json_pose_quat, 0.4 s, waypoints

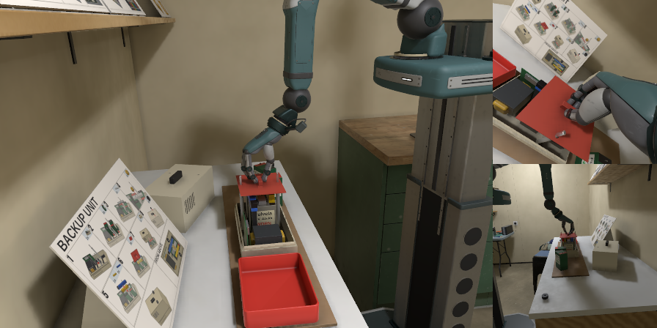R 535 26 172, 2 11 -99, 99 -13 1, 8, tips 16 34 124, 22 57 125, 5 58 125. Camera 785 1007 587, -20 -92 -35, -97 23 -5
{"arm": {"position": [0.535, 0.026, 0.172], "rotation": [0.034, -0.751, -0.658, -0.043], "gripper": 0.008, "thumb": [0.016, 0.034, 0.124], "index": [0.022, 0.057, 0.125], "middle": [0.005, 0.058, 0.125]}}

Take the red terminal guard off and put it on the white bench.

{"arm": {"position": [0.530, 0.005, 0.235], "rotation": [0.038, -0.752, -0.657, -0.040], "gripper": 0.000, "thumb": [0.016, 0.043, 0.121], "index": [0.021, 0.049, 0.123], "middle": [0.004, 0.055, 0.124]}}
